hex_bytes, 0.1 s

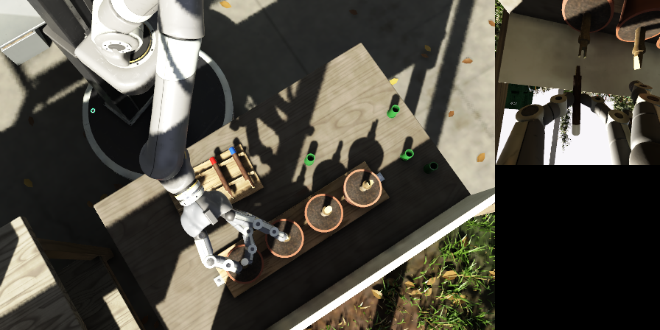R -22 1174 18, 56 39 -73, 77 7 63, 7, tips 0 -17 175, 30 100 175, 0 13 178, -30 100 175. Base. Camera 1443, -1 98 19, 100 1 0

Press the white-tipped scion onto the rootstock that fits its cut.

7FB7FA80B7FA7EA83BFFF800800800800800800800800800800800800800800800
